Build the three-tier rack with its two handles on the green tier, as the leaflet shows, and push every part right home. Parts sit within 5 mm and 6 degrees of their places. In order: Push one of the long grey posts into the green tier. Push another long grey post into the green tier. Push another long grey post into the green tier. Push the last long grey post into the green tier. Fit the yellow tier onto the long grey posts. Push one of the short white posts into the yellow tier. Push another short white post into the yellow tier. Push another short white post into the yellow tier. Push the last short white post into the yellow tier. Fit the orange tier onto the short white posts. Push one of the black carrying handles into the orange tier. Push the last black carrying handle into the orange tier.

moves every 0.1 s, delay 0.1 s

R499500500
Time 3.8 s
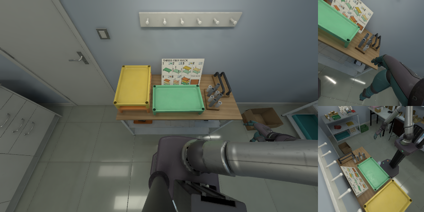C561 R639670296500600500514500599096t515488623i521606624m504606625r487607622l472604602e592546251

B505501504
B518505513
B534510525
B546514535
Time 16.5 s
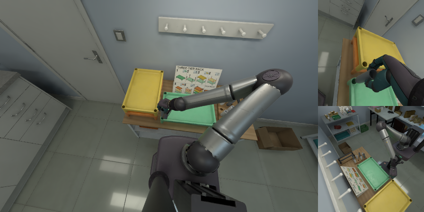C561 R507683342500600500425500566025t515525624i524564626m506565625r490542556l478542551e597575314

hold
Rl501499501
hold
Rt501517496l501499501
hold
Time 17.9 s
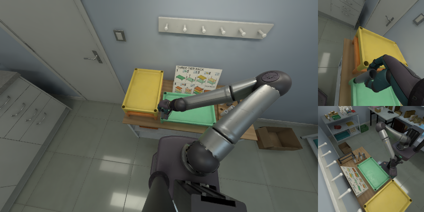C561 R507684341499600499424500566025t516524624i524564625m506565625r490543556l479540552e599577314

R500509499
R500511499
R501511499
R500511498
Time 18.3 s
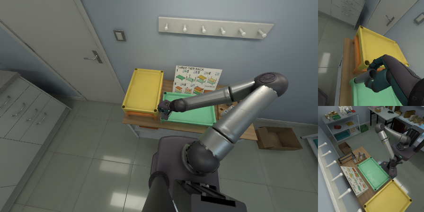C561 R507687341499600499424500566025t516524624i524564625m506565625r490543556l479540552e600582315

R500511499
R500513499
R500514499
R500515499
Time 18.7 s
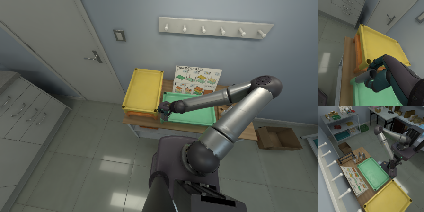C561 R508691341499600499424500565025t516524624i524564625m506565625r490543556l479540552e602588317

R500513499
R501509499
hold
hold
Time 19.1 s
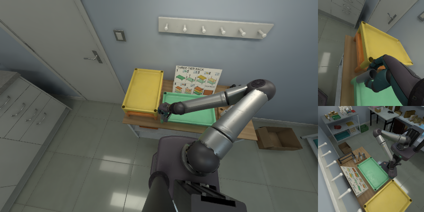C561 R507695341499600499424500565025t516524624i524564625m506564625r490543556l479540552e603593318

hold
R500501499t501513497i499493498m500494498l500499501
R500500499t500504499i500497499m500498499
Rt500499500i500501500m500501500l500501500
Rt500497500i500503500m500503500l500501500
R501499499t500495500i500505500m500505500
Rt500484500i500520500m500519500r500498503l500500502
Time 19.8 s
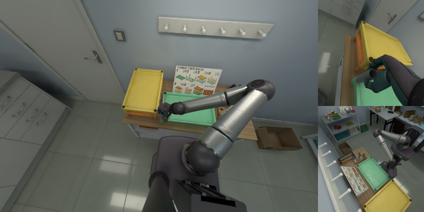C561 R508695341499600499424500566031t516521624i524567625m506568625r490543556l478540553e603593318

Rt500483500i500521500m500521500r500497504l500500503
R500496499t499488500i499516500m500516500r500498506l500499503
R500485499m500506500l500500502
R501471499i500501500l500500502
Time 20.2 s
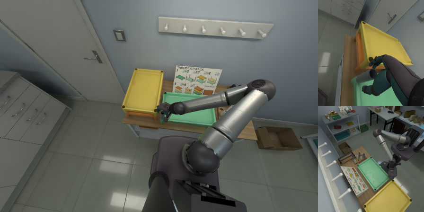C561 R508694341499600498424500566067t515506624i524588626m506587625r490540562l478540556e603591317

R506460499t500501500r500500502
R514457498500501500500t500501500r500500502l500500502
R533468499500502500500r500500502e496440456
R551483499500504500500r500500502l501500501e505454449
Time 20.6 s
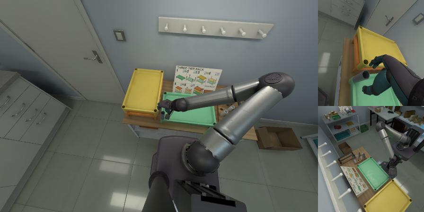C561 R512681341499600499425500566066t515506624i524588626m506588625r490540564l478540558e600572308

R566497499500506500500r500500502l501500501e514470447
R571503499500508500500
R572506499500510500500l500499501
R571506499500512500500
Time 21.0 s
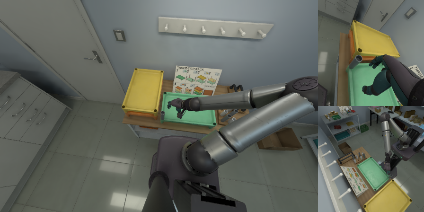C561 R534681341499600499431500572066t515506624i524587626m506588625r490540566l479540559e605564291

R571507498500513499500
R571506498500513499500
R571507499500513499500
R571506499500514499500
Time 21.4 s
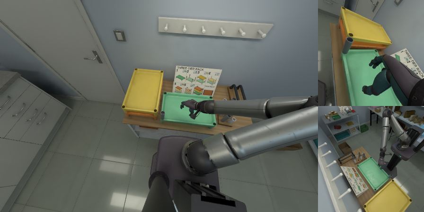C561 R557683341499600499442500581066t515506624i524587626m506587625r490540566l478539560e608562278

R571507499500514499500
R571506499500514499500e502498481
R571506499500513499500e503501485
R570506500500513499500e504502488
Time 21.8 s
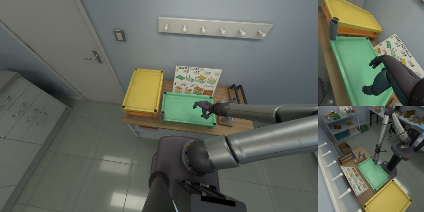C561 R581686341499600499456500590066t515506624i524587626m506587625r490540566l478539560e609561271

R570507499500514500500e504504493
R570507499500514500500e505505496
R570506499500514499500
R570506500500513499500
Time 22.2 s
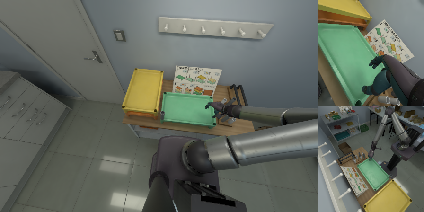C561 R604688341499600499470500595066t515506624i524587626m506587625r490540566l478539560e610562269

R570506500501512499500
R570506500501510499500e509514506
R570506499500508499500e510516507
R568507499500506499500
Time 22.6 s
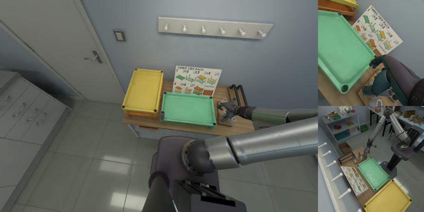C561 R628690341500600500482500598066t515506624i524587626m506587625r490540566l478539560e612566271

R557512499e511521516
R543518499e511523517
R526522499e511523513
R513522500e510521507
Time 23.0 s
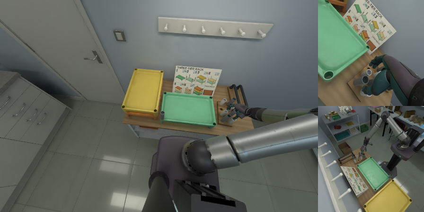C561 R644696341500600500485500599066t515506624i524587626m506587625r490540566l478539560e616573276

R505515499e507514502
Re504507500
hold
hold
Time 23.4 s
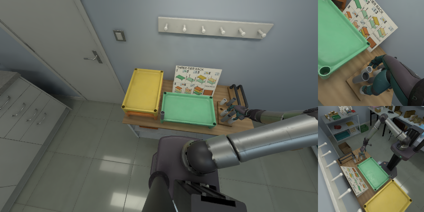C561 R646700341500600500485500599066t515506624i524587626m506587625r490540566l478539560e618577277

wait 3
R498498500
R497498500
hold
hold
R498499499
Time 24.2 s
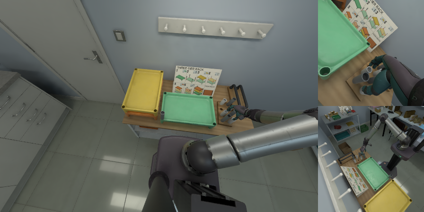C561 R645699341500600500485500599066t515506624i524587626m506587625r490540566l478539560e618576277

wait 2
R499508499t500505500i500496500m500495500
R499518500
R499527500t500505500i500496500m500495500
R499530500t500505500i500496500m500495500
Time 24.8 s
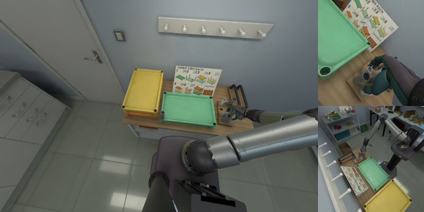C561 R645703341500600500485500599059t515510624i524584626m506583625r490540566l478539560e619580277

R500526500t500504500i500496500m500495500
R499521499t500504500i500495500m500495500e508519498
R499512499t500504500i500495500m500495500e505512497
Rt500504500i500495500m500495500e503506497
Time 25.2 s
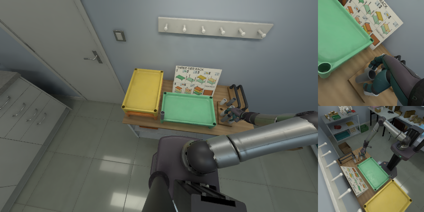C561 R646711341500600500485500599049t515515624i524579626m506578625r490540566l478539560e622587277

R499501499t500504500i500494500m500495500
Rt500504500i500494500m500495500
Rt500504500i500494500m500495500
Rt500504500i500494500m500495500
